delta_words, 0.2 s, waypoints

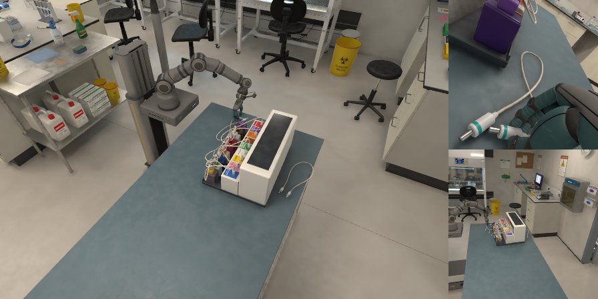R 86 1113 1349, 16 98 -16, -72 0 -70, 6, tips 11 30 103, 20 48 105, 6 50 105. Base. Camera 1977, -1 72 69, 100 1 0

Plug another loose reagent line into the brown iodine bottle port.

R tipaway 0 close 6t504514495i499494498m499493498
